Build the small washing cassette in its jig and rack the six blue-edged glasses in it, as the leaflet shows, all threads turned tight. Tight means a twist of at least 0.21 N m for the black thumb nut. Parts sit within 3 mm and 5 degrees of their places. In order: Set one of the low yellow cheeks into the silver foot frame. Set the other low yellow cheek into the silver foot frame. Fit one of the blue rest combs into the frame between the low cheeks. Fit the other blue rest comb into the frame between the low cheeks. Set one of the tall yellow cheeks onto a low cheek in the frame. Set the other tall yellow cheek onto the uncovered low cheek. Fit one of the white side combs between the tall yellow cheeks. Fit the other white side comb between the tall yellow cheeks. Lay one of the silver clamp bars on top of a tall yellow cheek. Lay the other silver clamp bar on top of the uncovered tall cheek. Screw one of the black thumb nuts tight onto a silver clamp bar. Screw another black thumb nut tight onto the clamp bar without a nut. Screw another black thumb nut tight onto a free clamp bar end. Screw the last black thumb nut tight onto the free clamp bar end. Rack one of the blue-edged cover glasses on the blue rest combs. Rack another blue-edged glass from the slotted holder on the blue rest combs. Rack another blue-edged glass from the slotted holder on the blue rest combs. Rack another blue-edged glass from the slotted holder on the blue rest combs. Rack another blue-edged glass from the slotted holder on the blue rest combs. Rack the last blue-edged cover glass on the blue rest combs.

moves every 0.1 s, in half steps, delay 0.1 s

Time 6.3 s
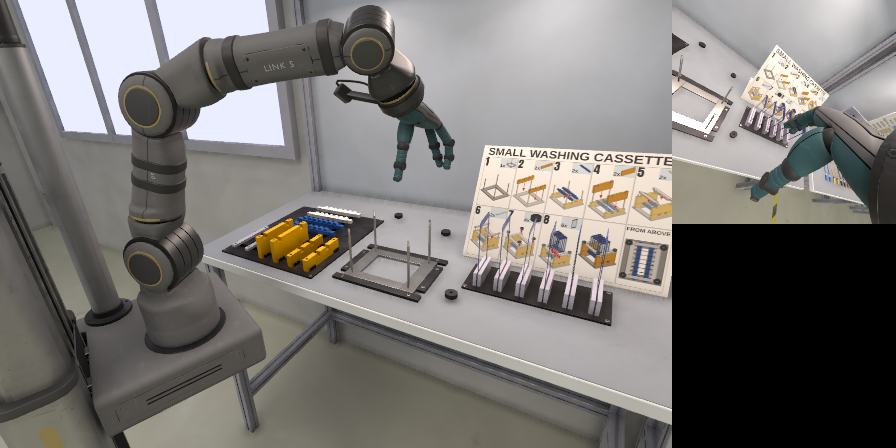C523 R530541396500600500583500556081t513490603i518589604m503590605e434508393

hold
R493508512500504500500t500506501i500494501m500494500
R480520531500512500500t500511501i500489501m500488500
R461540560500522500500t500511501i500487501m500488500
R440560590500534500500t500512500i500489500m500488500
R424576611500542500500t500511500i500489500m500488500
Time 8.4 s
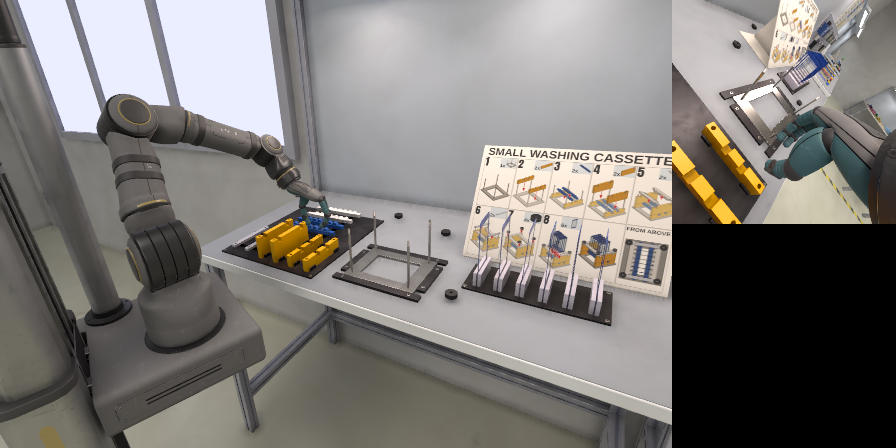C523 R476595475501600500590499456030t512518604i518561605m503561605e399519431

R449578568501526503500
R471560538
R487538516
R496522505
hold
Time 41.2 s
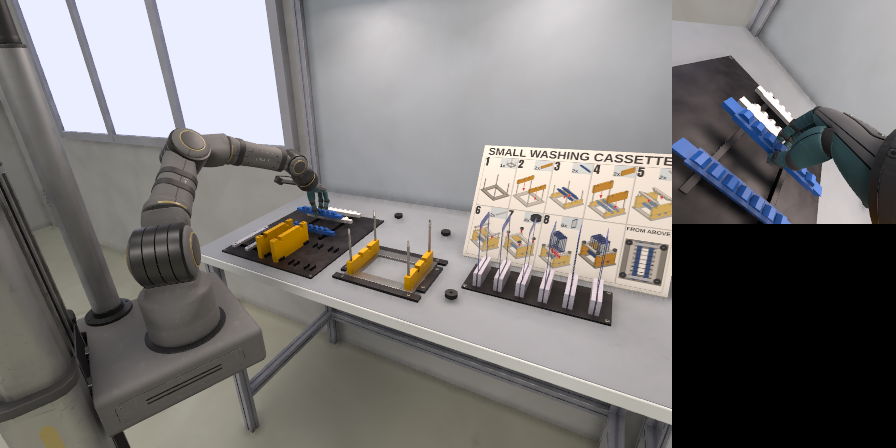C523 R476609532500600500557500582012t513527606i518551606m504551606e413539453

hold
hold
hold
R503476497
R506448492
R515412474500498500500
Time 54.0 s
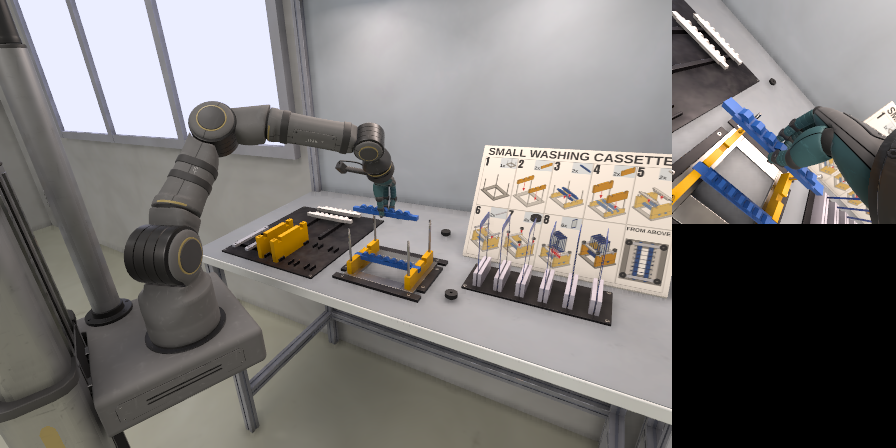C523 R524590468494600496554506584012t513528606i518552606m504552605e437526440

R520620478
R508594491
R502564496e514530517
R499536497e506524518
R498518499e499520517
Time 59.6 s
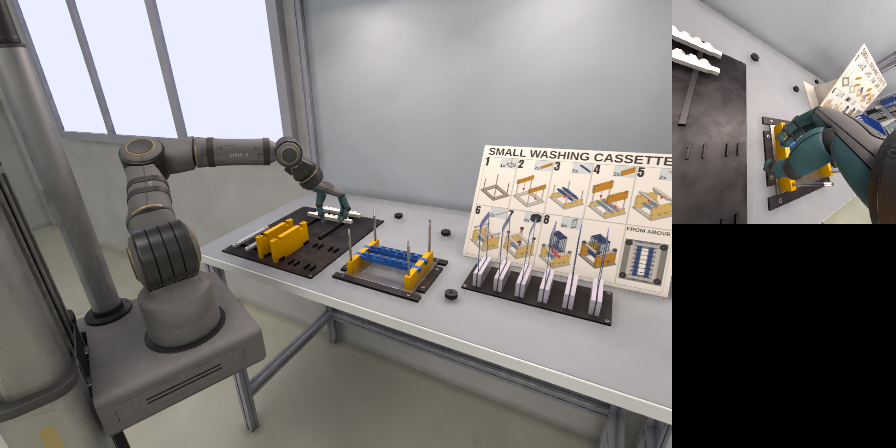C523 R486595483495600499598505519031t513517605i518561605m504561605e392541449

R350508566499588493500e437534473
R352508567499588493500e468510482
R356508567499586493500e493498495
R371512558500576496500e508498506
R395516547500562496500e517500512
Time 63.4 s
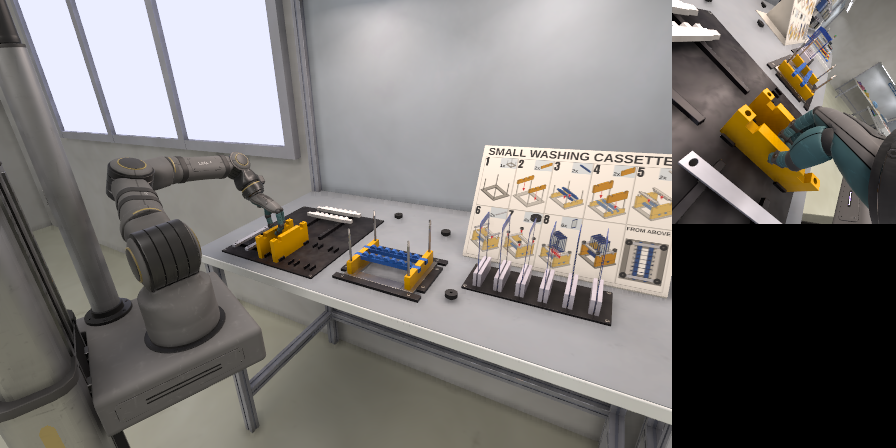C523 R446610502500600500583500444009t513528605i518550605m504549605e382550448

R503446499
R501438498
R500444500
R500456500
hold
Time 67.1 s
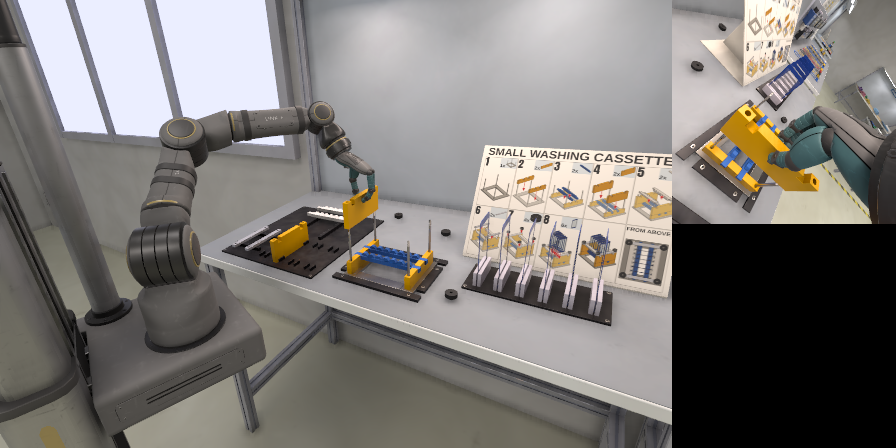C523 R509578471497600500583503445009t513528605i518549605m504549605e416533450

R503504499
R502502501
R499502502
R496500500
R497500497
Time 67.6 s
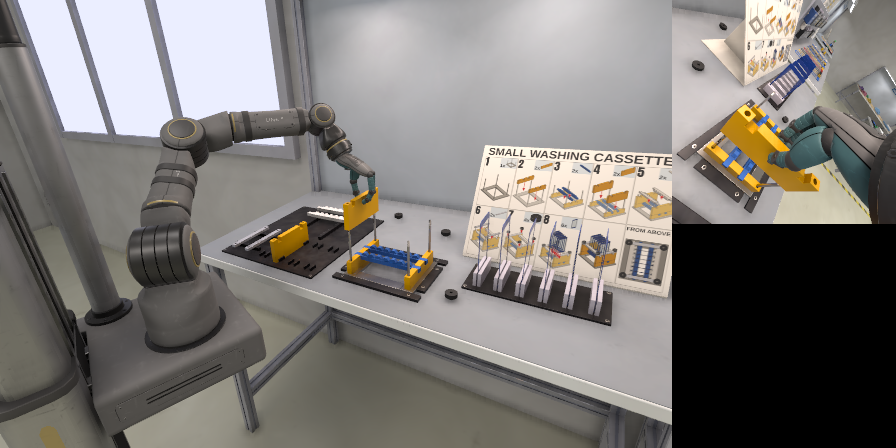C523 R509579471497600500583503445009t513528605i518549605m504549605e416533450

R498500495
R502500494
R503502497
R505502498
R503504499
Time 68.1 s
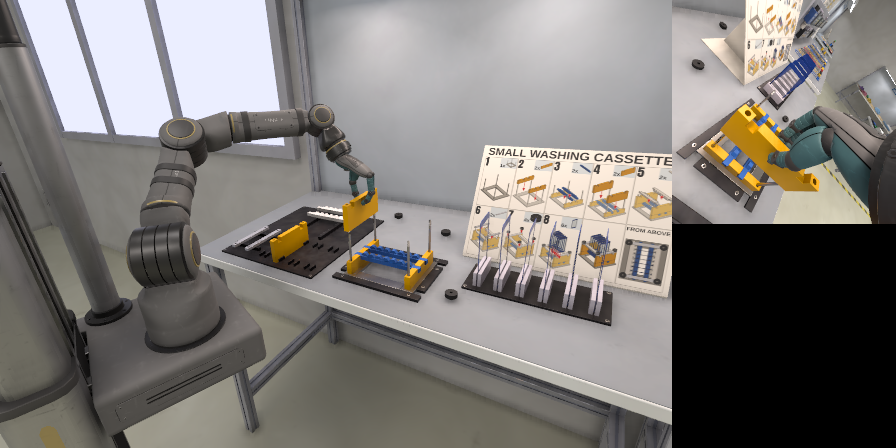C523 R509580471497600500583503445009t513528605i518549605m504549605e415533450

hold
hold
hold
hold
R501504498
R501510498
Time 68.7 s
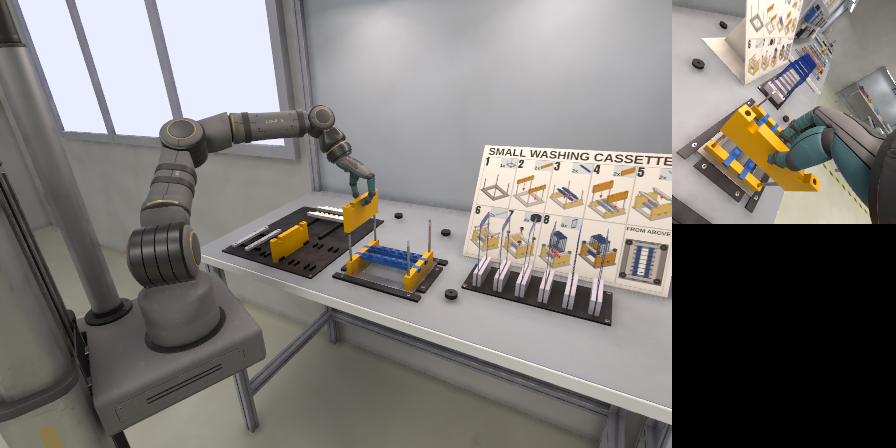C523 R509580471497600500583503445009t513528605i518549605m504549605e415533450

R503512499
R503510497
R504506500
R502502501
R499502502
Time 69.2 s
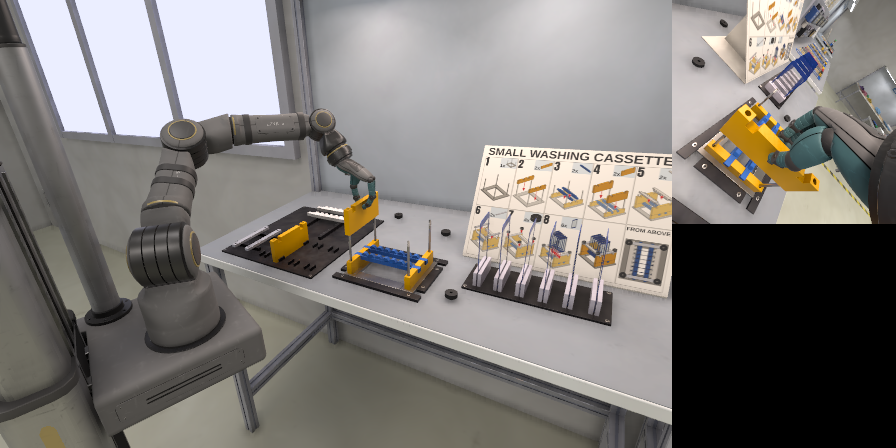C523 R509582471497600500583503445009t513528605i518549605m504549605e415534450

R497502501
R498504499
R500504496
R502504494
R503506497
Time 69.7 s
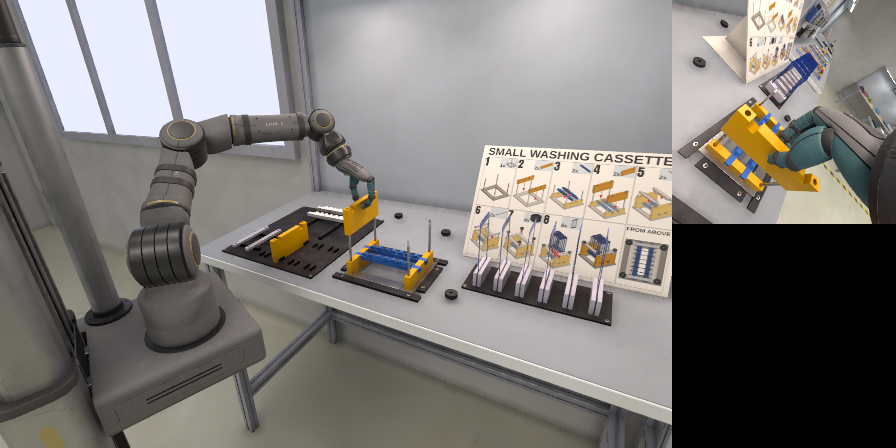C523 R509582471497600501583503445009t513528605i518549605m504549605e415534451

hold
R503502499
hold
hold
R501500498
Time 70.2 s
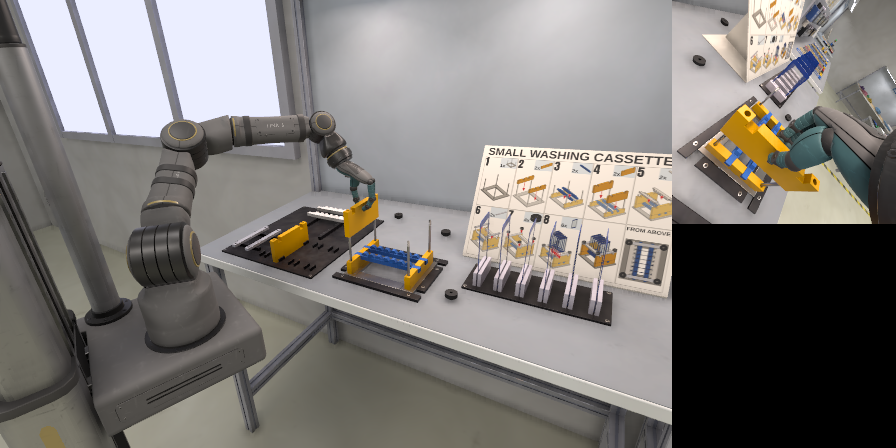C523 R509584471497600500583503445009t513528605i518549605m504549605e415534451

hold
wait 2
R501516498
R501534498502500501500
R501558498
R501570498
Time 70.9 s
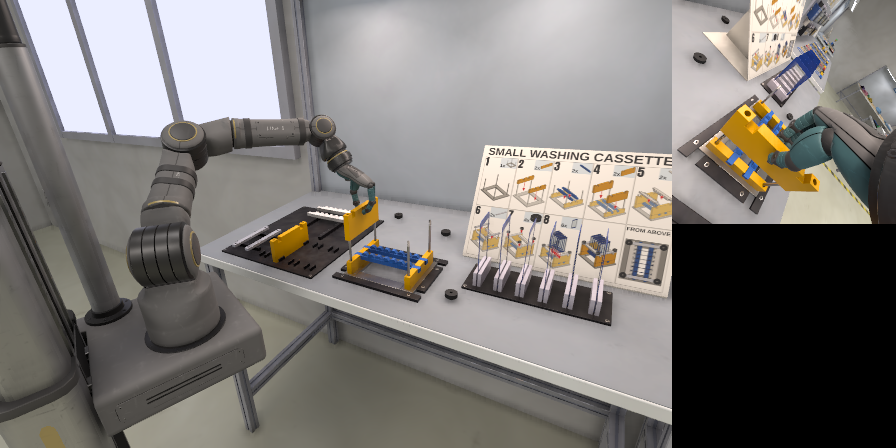C523 R509587471497600501583503445009t513528605i518549605m504549605e415535451

R501572498
R501564498
R501548498
R501532498
R501518498
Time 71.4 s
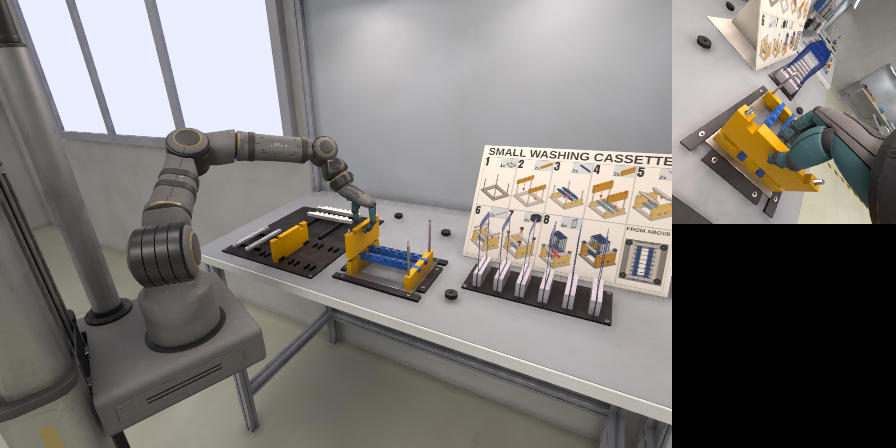C523 R509599471497600501583503445009t513528605i518549605m504549605e415539454

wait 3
Rt499503499i500499500m499500500
Rt501500500i500499500m500499500
Rt500499500i500501500m500501500
R500498500t500499500i500501500m501501500
R497480501t500499500i500502500m500502500
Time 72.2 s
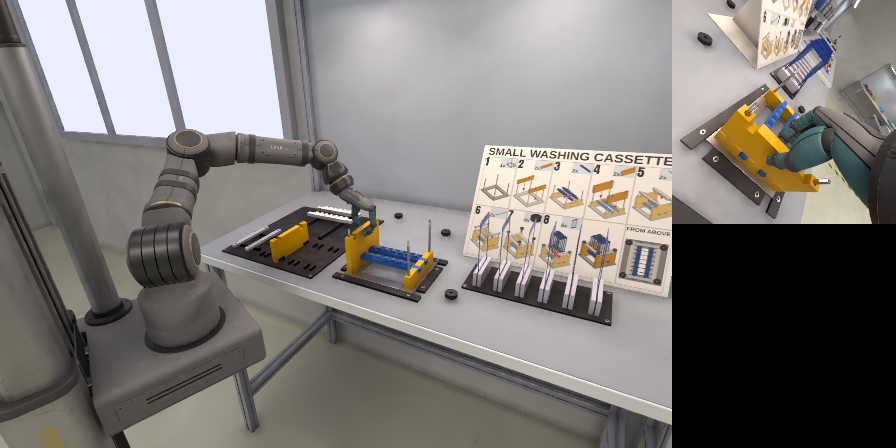C523 R509601471497600501583504445012t513525606i518550606m504550605e415540454

R489458506t500498500i500503500m500503500
R457444519t500493499i500508500m500508500e468474482
R420444535t500492499i500511500m500510500
R382466552501502498500i499509499m500508499
R359490560499502497500i500504499m500503499
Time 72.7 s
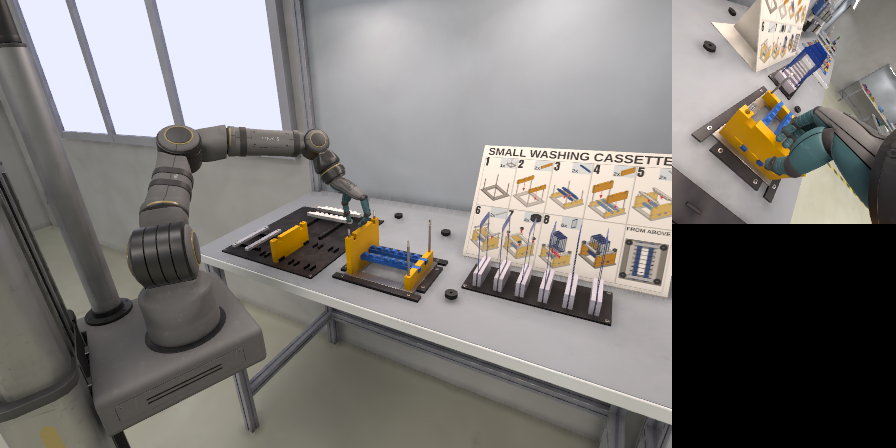C523 R502593474497600501583504445029t513519605i518560606m504560606e411537452

R349508564t499499500i500499500
R346518565497502497500m500499500
R346520565
R351522563
R373526552498502499500
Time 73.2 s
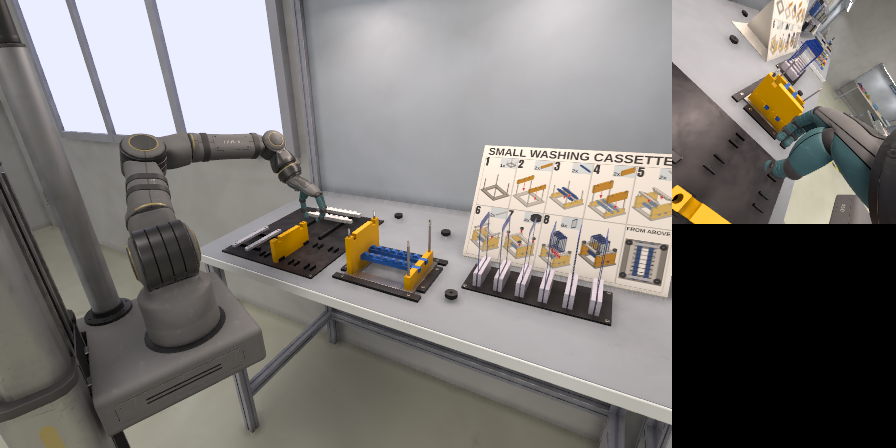C523 R473595487499600501583501444032t512517605i518561606m504562605e393539448

R402532541
R440534524
R469530513500500500500
R490522504
R497514501
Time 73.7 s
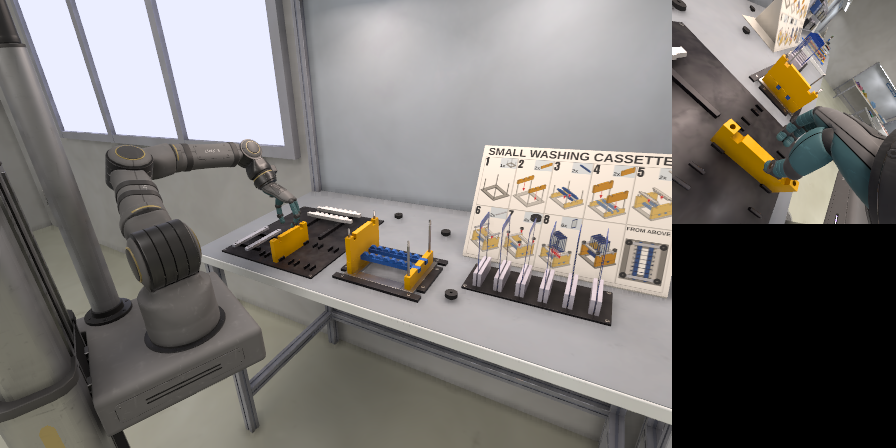C523 R457601494500600500582500443032t512517605i518561606m504562605e384544446

hold
R503504499
hold
hold
hold
R503518499
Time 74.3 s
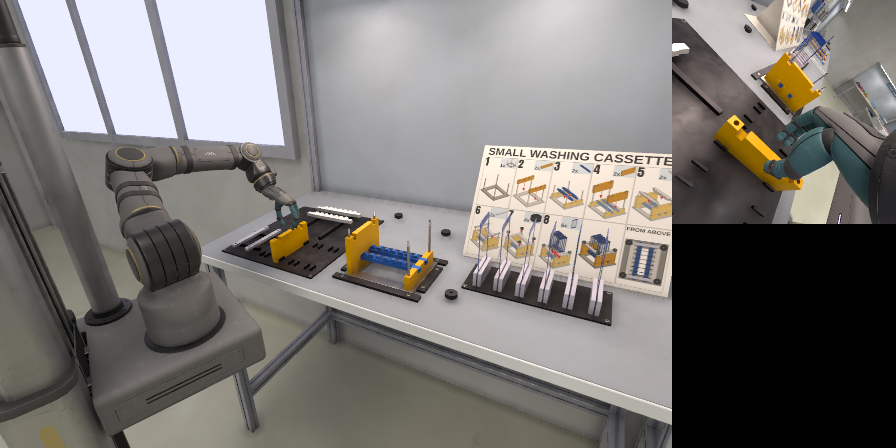C523 R457602494500600500583500444032t512517605i518561606m504562605e384545446

R503534499
R503544499
R503540499
R503528499
hold
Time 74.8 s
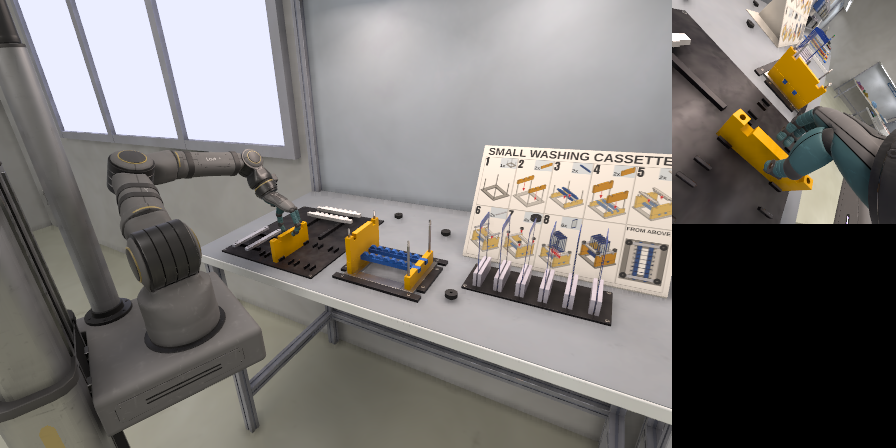C523 R457608494500600500583500444032t512517605i518561606m504562605e384547447

hold
hold
hold
Rt501508500i500495500m500494500
Rt502516500i500491501m500489501
Ri500490500m500489500
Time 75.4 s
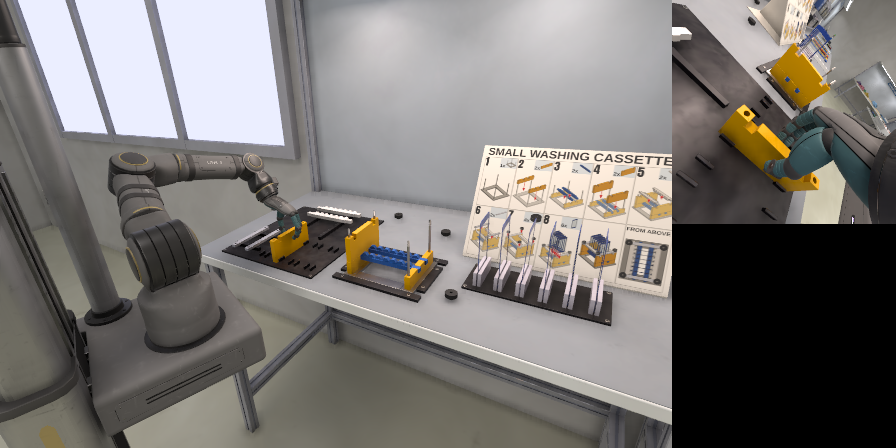C523 R457610494500600500583500444029t513518605i518560606m504560605e384548448

Ri500492499
Rt500508499m500495499
Rt500511497i500494499m499493498
Rt500514495i499491498m499491497
Rt499513495i499489497m500489495
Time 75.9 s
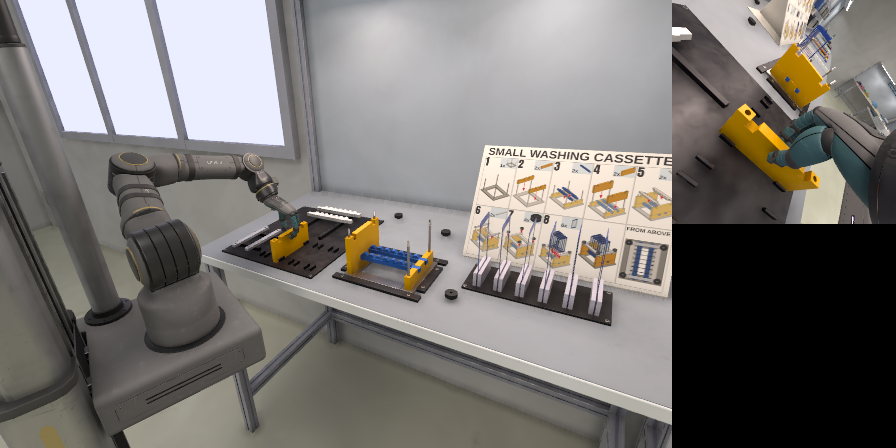C523 R457609494500600500583500444010t514529606i518552606m503551606e384548448

Rt499514495i499488496m501488495
Rt499518494i499488495m502488494
Rt500522492i500490495m502489493
hold
hold
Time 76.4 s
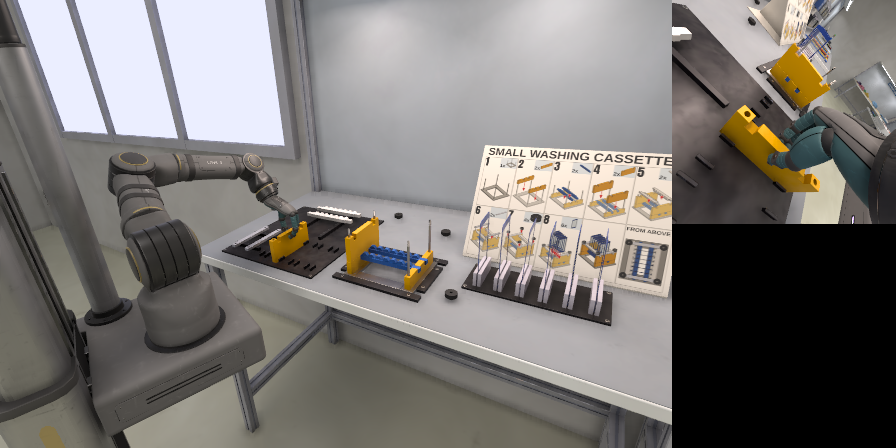C523 R457610494500600500583500444009t513527606i517548605m504548605e384548448

hold
R503482499
R503464499
R503446499
R501438498
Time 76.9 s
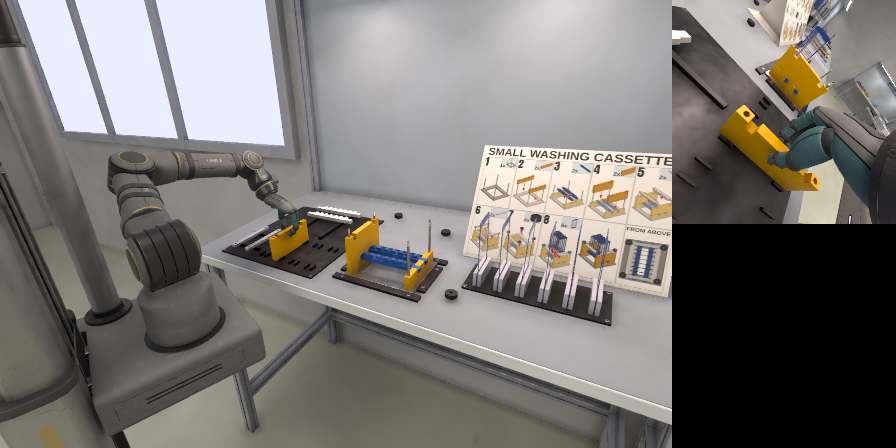C523 R457607494500600500583500444009t513527606i518548605m504548605e384547447

R501444498
R501456498
hold
R503486499
hold
